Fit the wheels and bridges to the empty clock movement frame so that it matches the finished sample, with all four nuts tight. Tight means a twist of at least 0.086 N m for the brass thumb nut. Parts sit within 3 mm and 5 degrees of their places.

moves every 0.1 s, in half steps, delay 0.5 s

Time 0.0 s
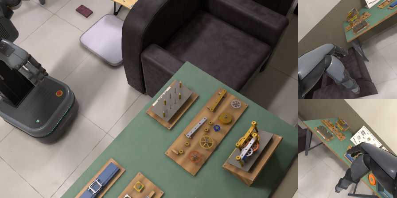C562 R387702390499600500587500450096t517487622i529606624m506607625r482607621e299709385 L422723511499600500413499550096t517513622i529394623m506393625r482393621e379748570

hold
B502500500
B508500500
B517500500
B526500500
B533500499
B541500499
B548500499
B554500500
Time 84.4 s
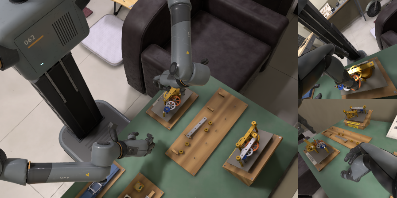C562 R476774354507574566595516472030t517523623i526570625m506570625r485571621e368708312 L506761402498600500589502455087t517504624i528402626m506399625r487460566e511684467

L524498474500434500500t500491500i499511500m500512500e495492524
L524498474498434501500t500491500i499512500m500513500e495492526
L526496473497432499500t500491500i499506500m500506500
L526498473500432500500t500491500i499506500m500505500
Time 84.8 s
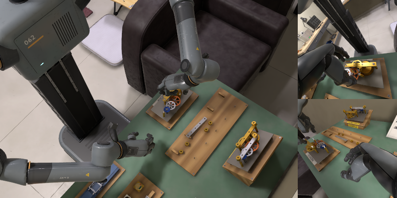C562 R476774354507574566595516472030t517523623i526570625m506570625r485571621e368708312 L511760397497600500600503492063t517493624i527413625m506413625r487460566e511685469

L523498473498432501500t500491498i499507498m500506498r500500499
L524498474497432499500t500499500i500503500m500502500r500500501
L523500473499434498500t500494498i500504499m500504499r500499500
L523504475499432498500t501485495i499507498m500507497r500499498
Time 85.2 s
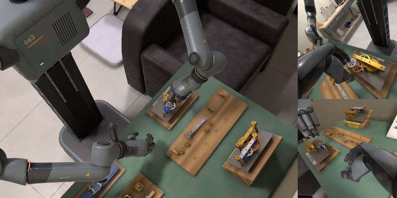C562 R476774354507574566595516472030t517523623i526570625m506570625r485571621e368708312 L516760391497600499591503542037t517481624i526428625m506429625r487460566e510683474

L521510476499432498500t500501500i500499500m500499500r500500501
L521516476499432498500r500501501
L518520476497434499500t499509503
L515520478497434499500
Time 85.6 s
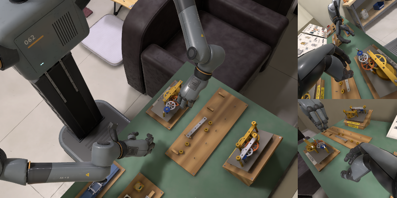C562 R476774354507574566595516472030t517523623i526570625m506570625r485571621e368708312 L522759385498600498559503581020t517472623i525435624m506435624r487460566e508681479

L515524478499432498500
L516524477498432497500
L517524478498432497500
L517524478499432498500
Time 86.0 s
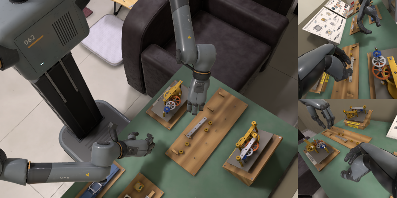C562 R476774354507574566595516472030t517523623i526570625m506570625r485571621e368708312 L527761380499600499512502599017t517469622i525436624m506436624r487460567e507681482

L519526477501432497500
L519526477501432497500
L517524478501432497500
L517524478501430497500
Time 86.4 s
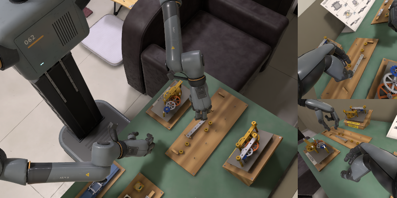C562 R476774354507574566595516472030t517523623i526570625m506570625r485571621e368708312 L531766375499600498464502593022t517472624i525434624m506434624r487460567e502694482

L516522477500434496500e475540422
L515520478502440496500e482526422
L511516482502452496500
L507510489501468497500
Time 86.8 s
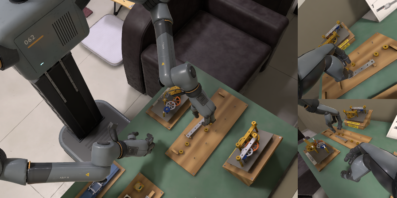C562 R476774354507574566595516472030t517523623i526570625m506570625r485571621e368708312 L535772370500600498423502564022t517472624i525434624m506434624r487460567e494711473

L504504495502482499500
hold
hold
hold
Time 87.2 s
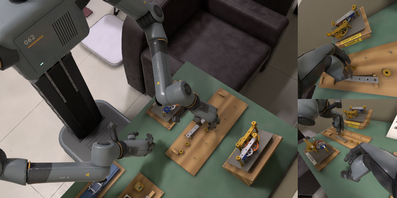C562 R476774354507574566595516472030t517523623i526570625m506570625r485571621e368708312 L539777366502600499402502520022t517472624i525434624m506434624r487460567e489720458

L500502500
L500510500
L500516500
L500522500
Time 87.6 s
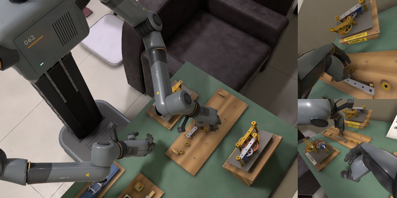C562 R476774354507574566595516472030t517523623i526570625m506570625r485571621e368708312 L540778364503600500400503504022t517472624i525434624m506434624r487460567e487722451

L500524500
L500520500
L500512500
hold
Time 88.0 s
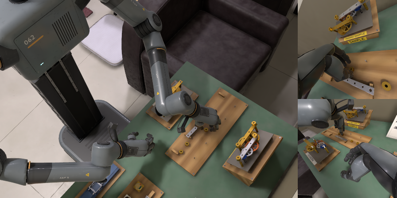C562 R476774354507574566595516472030t517523623i526570625m506570625r485571621e368708312 L540780364503600501400503505022t517472624i525434624m506434624r487460567e487722451

hold
L501506502500500500500t501497500i500502500m500502500
Lt500495500i500504500m500505500
Lt501494500i500505500
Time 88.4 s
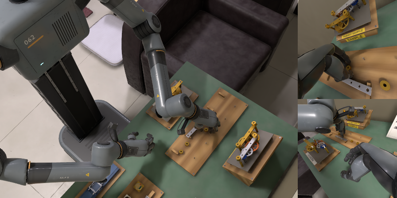C562 R476774354507574566595516472030t517523623i526570625m506570625r485571621e368708312 L540784364503600501400503505022t516473624i525434624m506434624r487460567e486722450

Li500505500m500505500
L501508502500500500500t501494499i500502500m500502500
Lt502483495i499507498m500507497r500500498
Lt503477492i499510497m500509496r500500497
L504506502i499509497m500509496r500500497
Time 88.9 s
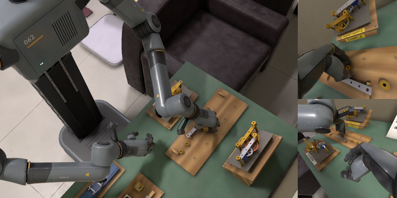C562 R476774354507574566595516472030t517523623i526570625m506570625r485571621e368708312 L540784364503600500400503505019t516472624i525436625m506436624r487460567e486722450

Lt502482494m500509496r500500497
Lt502484494r500500497
Lt501485495i499507497r500500497
Lt501487496i500506498m500507497r500500497
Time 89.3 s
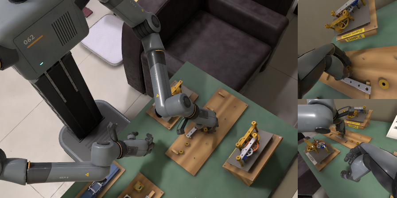C562 R476773354507574566595516472030t517523623i526570625m506570625r485571621e368708312 L540784364503600500400503505010t516467623i525440624m506440624r487460567e486722450

L501500502t501488496r500500497
L501494502
L501490502t501489496i500505498r500499498
L501484502t501489497
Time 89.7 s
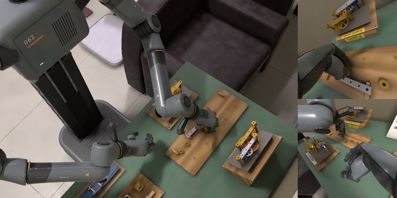C562 R476774354507574566595516472030t517523623i526570625m506570625r485571621e368708312 L540784364503600500400503505007t517465623i525441624m506441624r487460563e486722450

L500476500m500506498
L500470500t501488496i500506498m500507497r500499499
L500472500t501487496
L500478500t501488496r500499499
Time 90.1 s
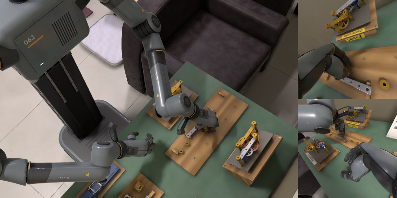C562 R476774354507574566595516472030t517523623i526570625m506570625r485571621e368708312 L540784364503600500400503505008t517465623i525441624m506441624r487460559e486722450

L500486500i500505498r500499499
hold
Lt500489497
hold
